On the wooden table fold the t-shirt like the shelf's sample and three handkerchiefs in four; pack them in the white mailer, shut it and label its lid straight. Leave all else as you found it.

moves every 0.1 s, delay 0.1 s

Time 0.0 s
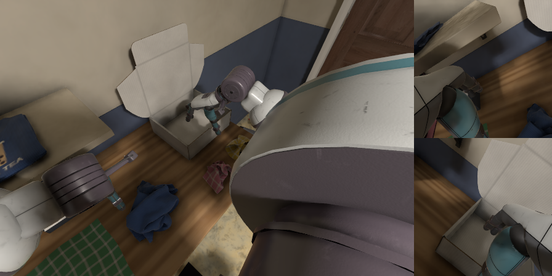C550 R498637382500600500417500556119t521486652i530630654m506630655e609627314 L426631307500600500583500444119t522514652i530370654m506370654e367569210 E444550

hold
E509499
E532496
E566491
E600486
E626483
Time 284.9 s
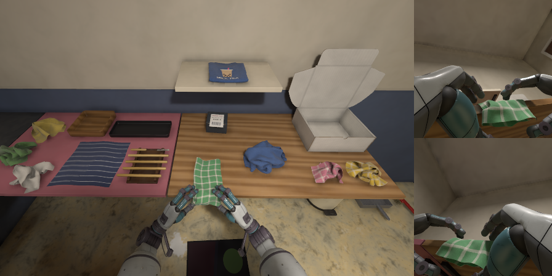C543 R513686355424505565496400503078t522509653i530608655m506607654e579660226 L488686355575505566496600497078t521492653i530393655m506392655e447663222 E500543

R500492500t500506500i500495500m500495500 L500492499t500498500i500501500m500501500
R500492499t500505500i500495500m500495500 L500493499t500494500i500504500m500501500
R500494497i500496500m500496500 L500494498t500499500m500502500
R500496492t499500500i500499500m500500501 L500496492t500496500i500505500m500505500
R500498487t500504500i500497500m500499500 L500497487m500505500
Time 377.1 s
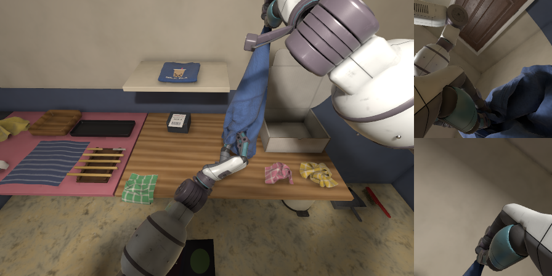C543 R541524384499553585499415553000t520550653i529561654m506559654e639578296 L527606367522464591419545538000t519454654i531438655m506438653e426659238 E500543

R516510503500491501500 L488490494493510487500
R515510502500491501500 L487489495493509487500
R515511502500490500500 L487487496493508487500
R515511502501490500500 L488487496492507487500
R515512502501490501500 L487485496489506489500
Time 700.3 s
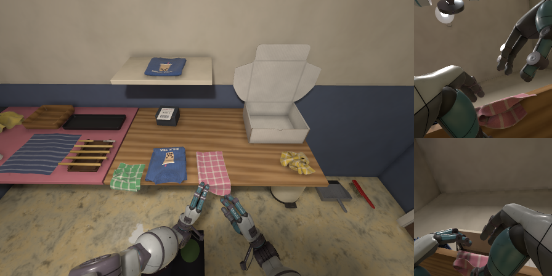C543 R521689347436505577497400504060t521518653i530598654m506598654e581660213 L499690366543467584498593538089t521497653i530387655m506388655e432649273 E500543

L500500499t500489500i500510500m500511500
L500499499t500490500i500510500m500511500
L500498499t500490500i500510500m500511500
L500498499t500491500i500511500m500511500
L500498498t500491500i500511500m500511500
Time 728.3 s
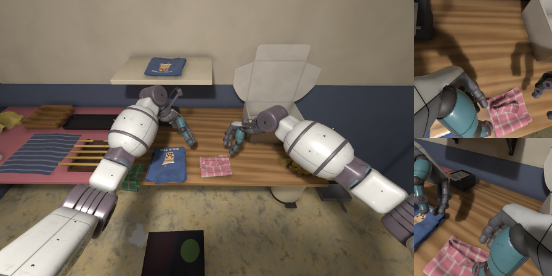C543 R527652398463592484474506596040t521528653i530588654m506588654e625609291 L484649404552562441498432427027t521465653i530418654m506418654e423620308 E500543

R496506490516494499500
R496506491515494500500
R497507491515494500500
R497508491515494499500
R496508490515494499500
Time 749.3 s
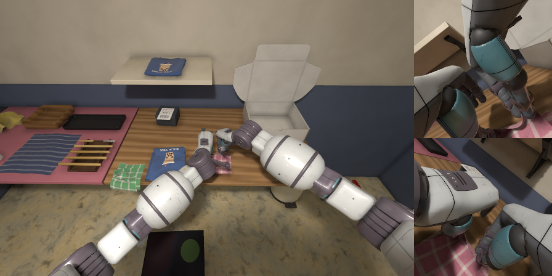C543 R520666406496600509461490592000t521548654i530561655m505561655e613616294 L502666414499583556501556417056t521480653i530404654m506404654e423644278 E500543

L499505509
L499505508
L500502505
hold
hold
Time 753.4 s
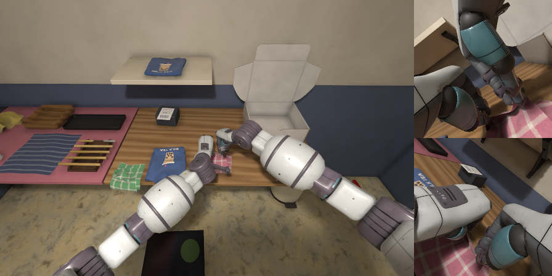C543 R520666406496600509461490592000t521548654i530561655m505561655e613616294 L503671412499583556501556417000t521449653i531437655m506440654e423646275 E500543

hold
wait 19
R500500500498501502500 L499500500498501498500
R501500501496503506500e502498500 L498499500495503495500
R502500501494506509500 L497497501492504492500
R503501501493508511500 L496496501490505490500
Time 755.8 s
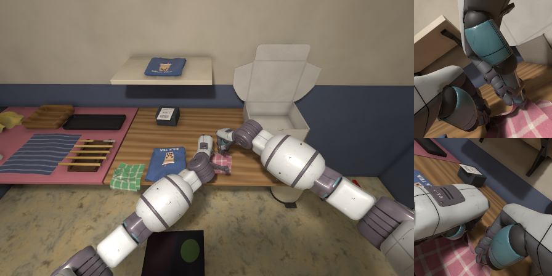C543 R520666406491599506464491593000t521548654i530561655m505561655e613616294 L503671412505585552502552415000t521449653i531437655m506440654e420645276 E500543

R502501501492509513500 L497496501489505489500
R502500502492509513500 L496496500489505488500e479486512
R502500502492509513500 L497496500489505488500
R502502501492509513500 L495497501489505489500
R502502500492509513500 L496498501488505489500
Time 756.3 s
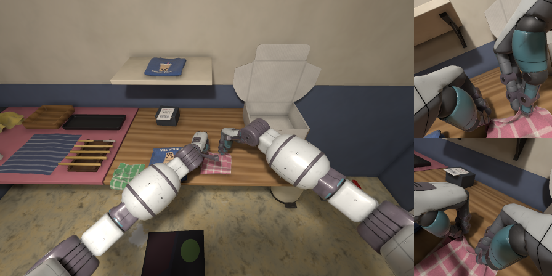C543 R520666406471596496479498598000t521548654i530561654m505561655e613618292 L502670411524590536503537407000t521449653i531437655m506440654e412639280 E500543

R502501501492509513500 L496497501488506488500
R502501501492509513500 L496497500489506488500
R502503500492508512500 L495498501489505489500
R501502501491506509500 L496498501487503492500
R500500502490503505500 L497497501485502494500t501500500i499499500m500495501
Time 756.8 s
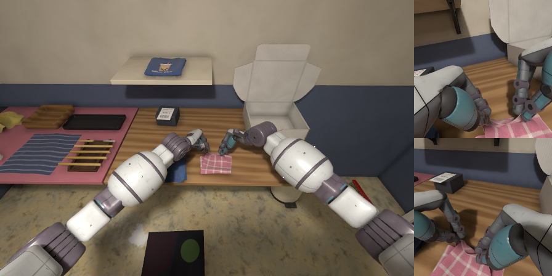C543 R520666406447584488495511599000t521548654i530561654m505561655e612622289 L501668411545588512499515401000t521449653i531437655m506440654e403630288 E500543

R499500502489501501500 L498499501483501497500t500501500i499498500
R500501502488500499500 L498500501482500498500
R500501502488500498500 L498499501482500499500t500499499m500499500
R499501502488500498500 L498500500482500499500t501498499i500501499
R499501502488500498500 L498500500482500499500t501494498i500504498m500502499
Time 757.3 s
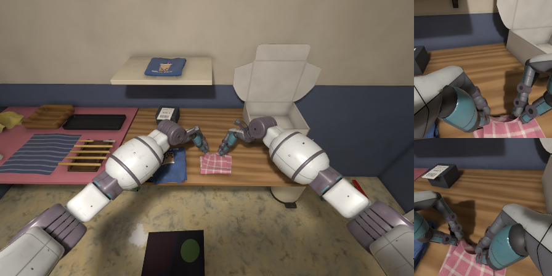C543 R520667406445579472496532595000t521549654i530561655m505561655e607618296 L500668410550585485498484401000t520450653i530434655m506436655e406623297 E500543

R500501502488499499500 L498500500482500499500t501496499i500503499m500501499e511485521
R500501502488499499500 L498500500482500499500t501496499
R500501502488500498500e487487518 L497500501482500500500
R499501502488500498500 L498500501483500499500
R499500502488499498500 L499500500483500499500
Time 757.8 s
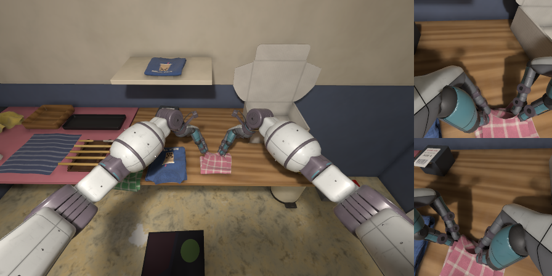C543 R520667406447572455497552586000t521549654i530562655m505561655e600613305 L499667409551575459498453412000t520449653i530435655m506436654e413616307 E500543

R500502501490499499500 L498502499486500500500
R499500501493500499500 L499499500490500500500
L499499500495500500500
hold
hold
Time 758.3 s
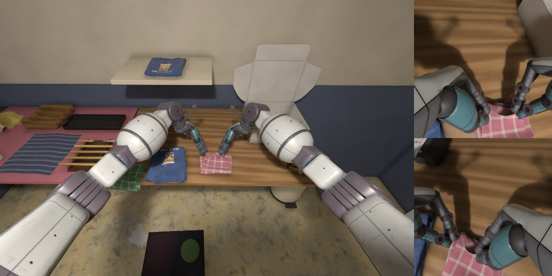C543 R519667406448566446497562578000t521549654i530562655m505561655e595611309 L498667408553566446497438422000t520449653i530435655m506436654e418613312 E500543

hold
R500501500
Li500502499
R500502500 L500501500t501497499
R500502501 L500501501
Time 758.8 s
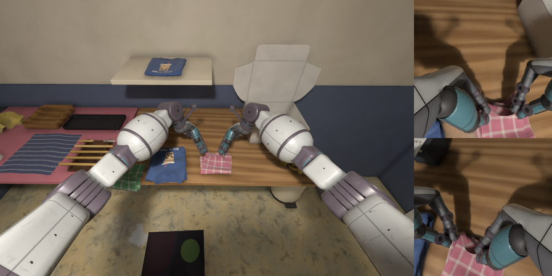C543 R520667406448566446497562578000t521549654i530562655m505561655e595611309 L498667408552566446497438422000t520449653i530435655m506436654e418613312 E500543

hold
hold
hold
hold
L500499500503500502500t501499500i500500499m500499500
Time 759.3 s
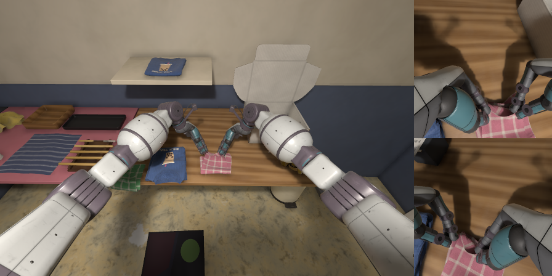C543 R519668406448566446497562578000t521549654i530562655m505561655e595611309 L498667408552566446497438422000t521449653i531435655m506436654e419612312 E500543

L500498500506501504500t500509501i500491501m500490501
L500496501510502506500t500520501i501484502m500485501
L501495502513503508500t500522500i500481500m500480500
L501495502514503509500i499485499m500485499
L501496502514503509500m500491500
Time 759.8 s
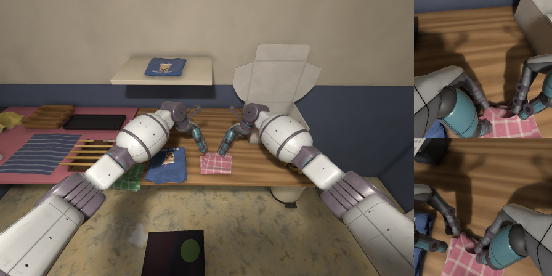C543 R520668406448566446497562578000t521549654i530562655m505561655e595611309 L498666410542580458501453412032t521469653i531416655m506417654e414613310 E500543

L502499501514503509500t501502500i499497500m500496500
L503501501514503509500
L504503501514503509500
L506504501514503509500e494502497
L506506500514503509500
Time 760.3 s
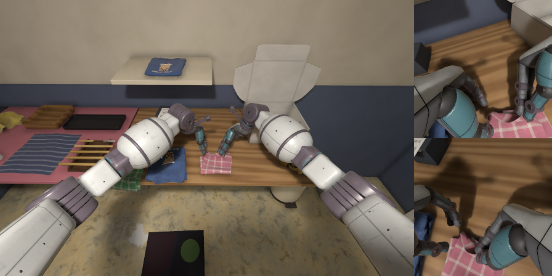C543 R519668406448566446497562578000t521549654i530562655m505561655e595611309 L499667411526594479501478403038t521471653i530413655m506413654e410614308 E500543

L505509500513503508500
L503512500508502505500
L502515501
L501514501
L501511501
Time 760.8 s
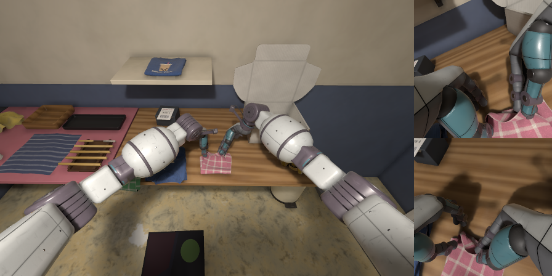C543 R520667406448566446497562578000t521549654i530562655m505561655e595611309 L500674412518598490500489401038t521471653i530413655m506413654e410617306 E500543

L500506500
L500502500
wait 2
Lt500497500i500503500m500502500
L501500499t500494500i500506500m500505500
L501499499i500506500
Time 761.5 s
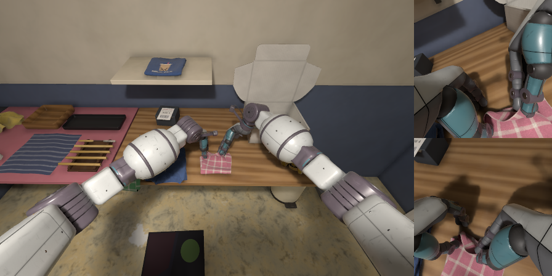C543 R520668406448566446497562578000t521549654i530562655m505561655e595611309 L500675412518598490500490401036t521470653i530414655m506414654e411617305 E500543

L501499499t500495500i500506500m500505500
Lt500496500i500506500m500505500
L501499499t500496500i500506500m500505500
Lt500496500i500507500m500505500
L501499499t500496500i500507500m500505500
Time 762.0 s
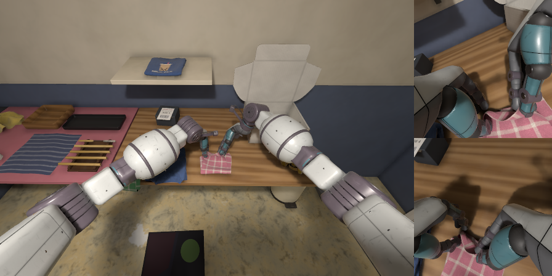C543 R520668406448566446497562578000t521549654i530562655m505561655e595611309 L501674411518598490500489401019t522463653i530424655m506422654e411617305 E500543

Lt500496500i500507499m500505500
L501499500t500496500i500507499m500505500
L501499500t500495500i500506500m500505500
L502499499t500495500i500505500m500505500
Lt500495500i500505500m500505500
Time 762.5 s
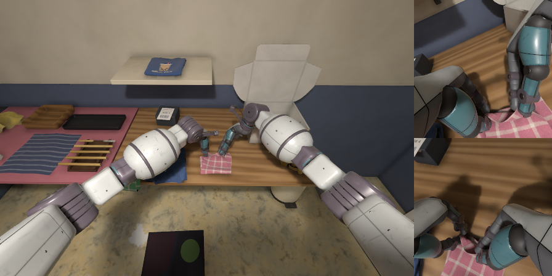C543 R519667406448566446497562578000t521549654i530562655m505561655e595611309 L501674411518598490500489401005t522456653i530434655m506429655e411617305 E500543

L501499499t499495500i500505499m500505500
Lt500495500m500505500
L501499499t500494500m500505500
Lt500493499m500505500
Lt500495498m500501499
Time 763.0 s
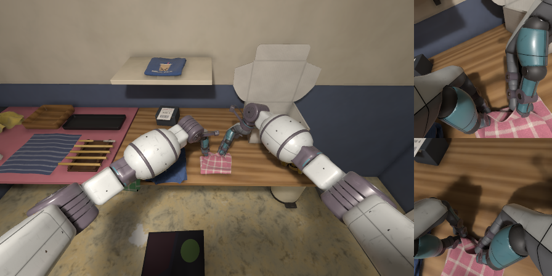C543 R520667406448566446497562578000t521549654i530562655m505561655e595611309 L502674410518598490500490401000t521453654i530436655m506437655e411617305 E500543

Lt501489496i500509497m500502498
Lt502484495i499513496m500503498
Lt502482494i499514495m500504498
hold
hold
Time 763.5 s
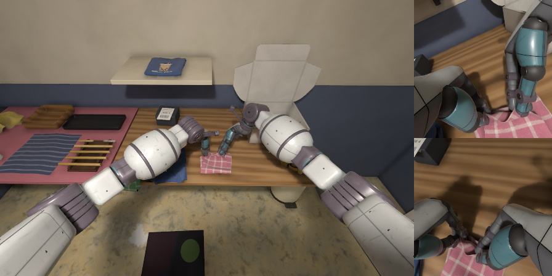C543 R520667406448566446497562578000t521549654i530562655m505561655e595611309 L502674410518598490500490401000t518450653i530439654m506440653e411618305 E500543

Li499510496
hold
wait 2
L499500500499500499500
R500501499 L498500499496499498500
R500502499 L497500498493498496500
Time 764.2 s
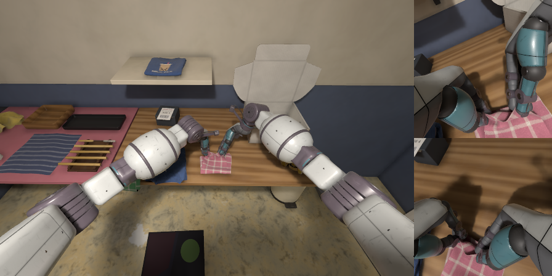C543 R519668406448566446497562578000t521549654i530562655m505561655e595611309 L501674410519597487500487401000t518450653i530440654m506439653e411617305 E500543

R500503499 L497500497491498495500
R500502499 L497500496490498494500
R500502498 L497499497490498494500
R501502498 L496500497490499495500
R501503499 L496500497490499495500e501495504
